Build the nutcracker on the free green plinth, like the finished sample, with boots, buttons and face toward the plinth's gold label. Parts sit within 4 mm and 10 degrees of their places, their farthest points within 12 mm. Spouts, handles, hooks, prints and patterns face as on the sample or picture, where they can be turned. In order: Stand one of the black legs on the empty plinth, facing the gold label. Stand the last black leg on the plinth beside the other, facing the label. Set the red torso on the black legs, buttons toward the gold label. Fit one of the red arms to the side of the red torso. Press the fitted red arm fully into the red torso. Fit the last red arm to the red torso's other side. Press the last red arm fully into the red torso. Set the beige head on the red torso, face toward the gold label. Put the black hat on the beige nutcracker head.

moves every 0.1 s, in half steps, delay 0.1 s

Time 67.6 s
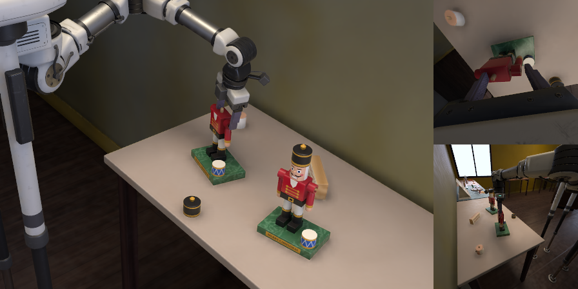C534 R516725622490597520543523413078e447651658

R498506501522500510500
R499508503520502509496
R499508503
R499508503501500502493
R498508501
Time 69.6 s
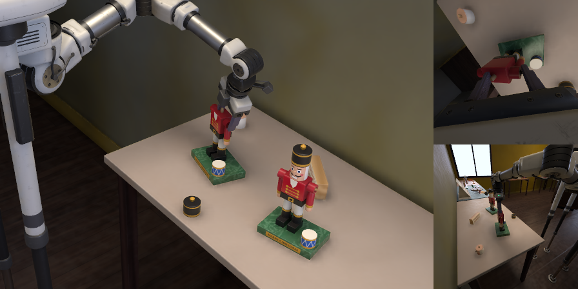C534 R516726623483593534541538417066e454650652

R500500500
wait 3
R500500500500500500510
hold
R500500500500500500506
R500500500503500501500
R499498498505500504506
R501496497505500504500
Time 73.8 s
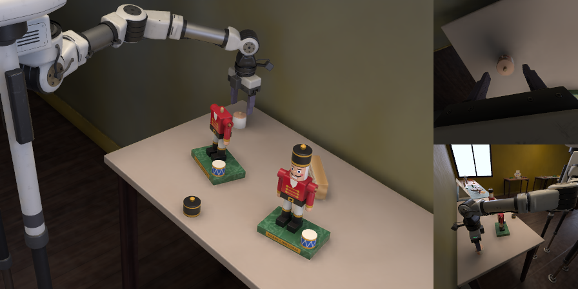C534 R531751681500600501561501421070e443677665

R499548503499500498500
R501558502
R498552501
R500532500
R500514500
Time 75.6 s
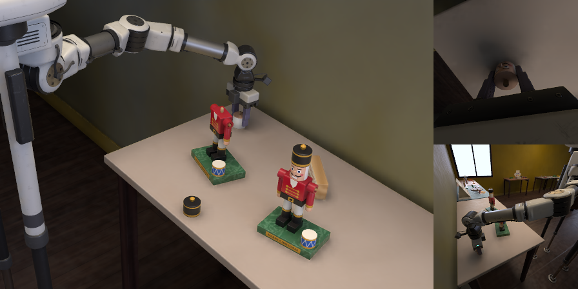C534 R530765682500600500561500421042e444684664

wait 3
R499492498500506500500
R497484495500512500500
R495472487500526500500
R494462478500542500500
R491454470500562500500
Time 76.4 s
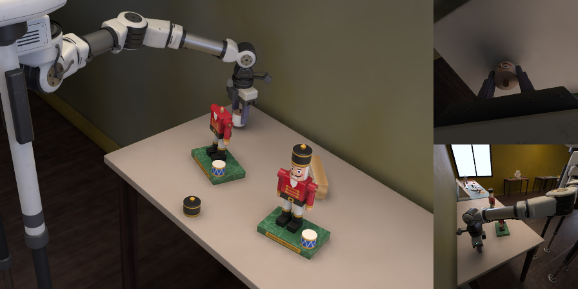C534 R530760680500600500549500413042e443682665

R488450465498574501500
R487448463498580501500
R488448461498582501500
R488448461500582500500
R489446462500582500500
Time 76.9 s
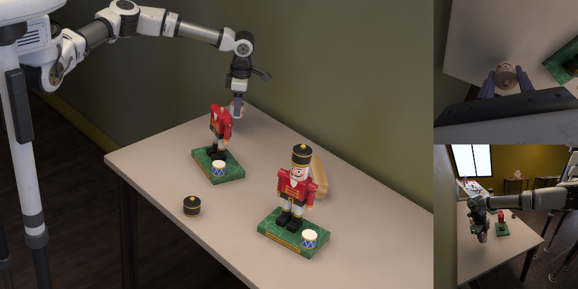C534 R527747670500600500482500402042e438674668

R487446463498582501500
R487448463498582501500
R489450462498582501500
R488450461500582500500
R488448461500582500500
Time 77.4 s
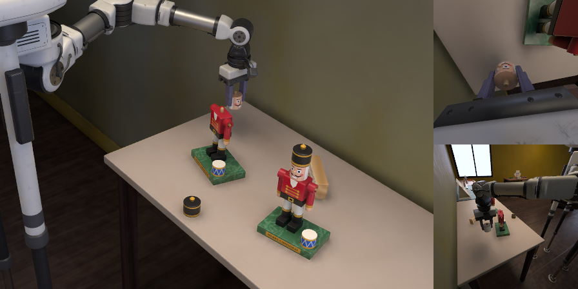C534 R523733660500600500420500440042e434667669

R487450459498582501500
R487450459498584501500
R487452459500584500500
R486454457500582500500
R485456455498582501500
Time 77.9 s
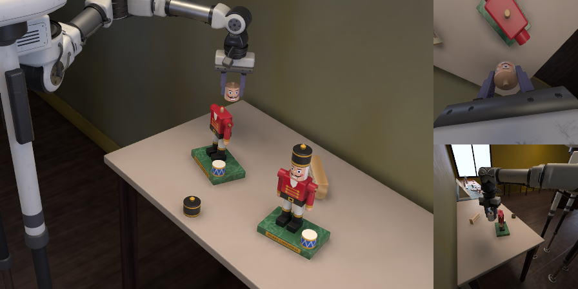C534 R520720649500600500401500512042e432661669

R485460451498582501500
R484464449500582500500
R484474447500582500500
R482486448500582500500
R485502451498574501500
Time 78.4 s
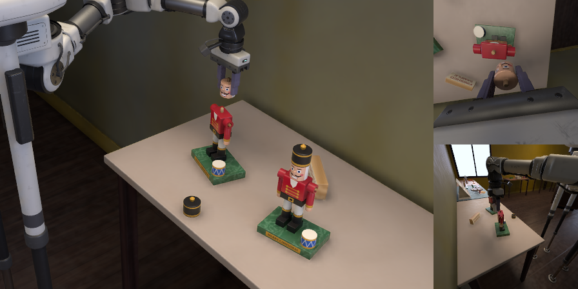C534 R515711636500600500436500577042e431658669

R487512459498564501500
R491516470500546500500
R494512483500528500500
R498506492500512500500
R500502500500504500500
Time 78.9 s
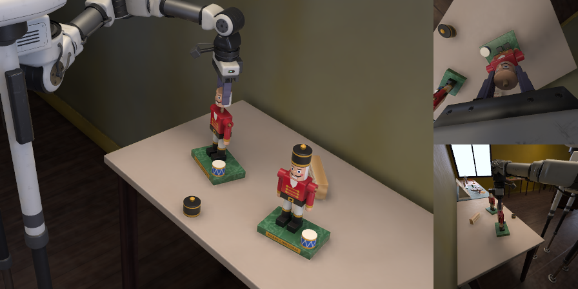C534 R513714628500600500475500597042e432661669

hold
hold
R499504498
R498508497
R498512497
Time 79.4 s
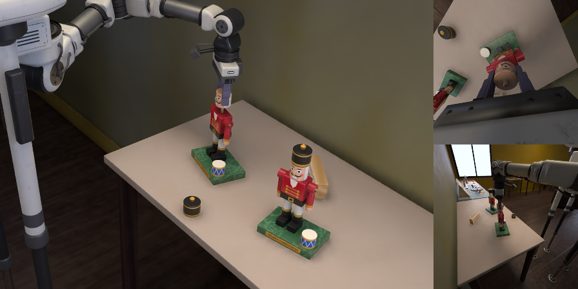C534 R513714628500600500476500597042e432661669

R498514497
R498514497
R499512498
hold
hold
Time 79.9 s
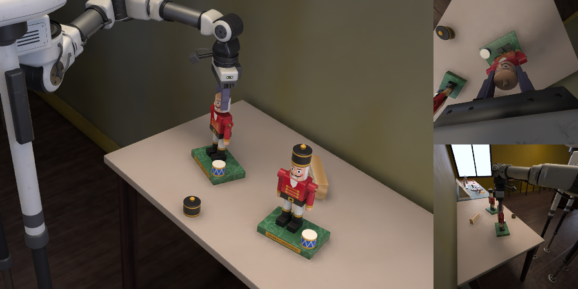C534 R512717627500600500476500597042e432662669

hold
R500510500502500499500
R500520500
R500526500500502500500
R500528500
R498524501
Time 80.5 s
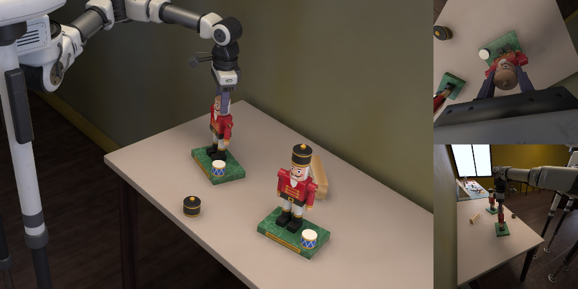C534 R512720627501600501476500597042e432664669

hold
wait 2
R500510500500500500500
R500506500500500500522
R500504500
hold
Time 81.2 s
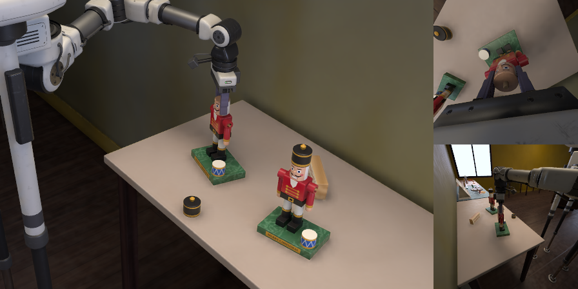C534 R512721627501600501477500597042e432664670

hold
hold
hold
hold
hold
R500490500
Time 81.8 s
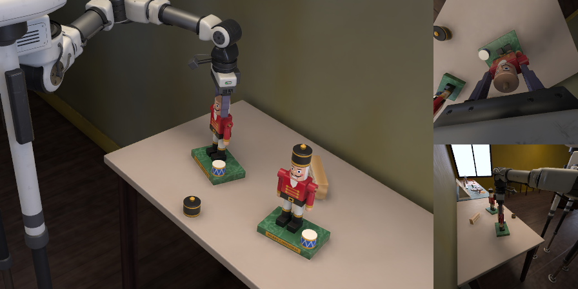C534 R512721627501600501477500597064e432664670

R497480499
R489468493
R476464484500502500503
R461474465
R449494447500502500505
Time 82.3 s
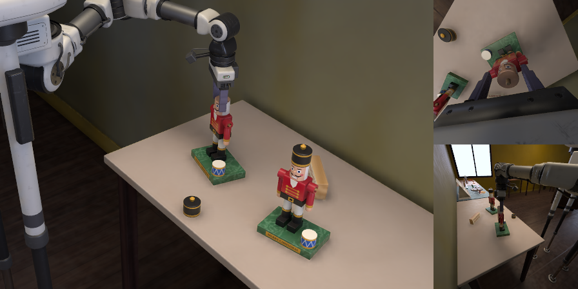C534 R510715625501600501477500597064e430661670

R448522429
R454544416
R465562407498502501500
R478572406498504501504
R487578405e567542471
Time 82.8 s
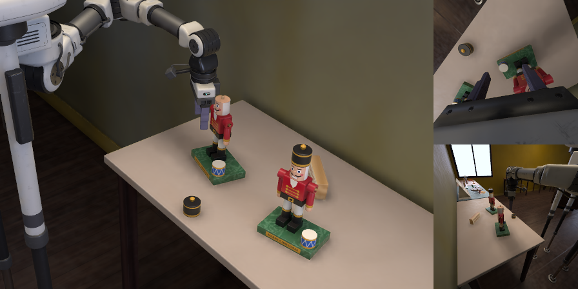C534 R498722606501600501478499598069e432662669

R493578406500502500500
R495578407498502501500
R497576406498504501500
R498568415
R498558427500502500500
